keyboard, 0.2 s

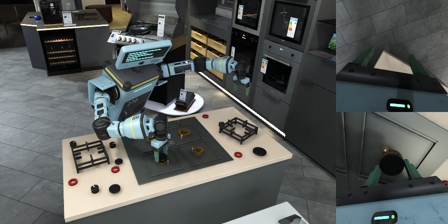R -39 895 1105, 0 100 0, -58 0 -81, 64. L 543 815 1757, 16 98 12, 63 0 -77, 95. Base. Camera 1812, 0 49 87, 100 0 0

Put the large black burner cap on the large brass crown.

R> f6 x11
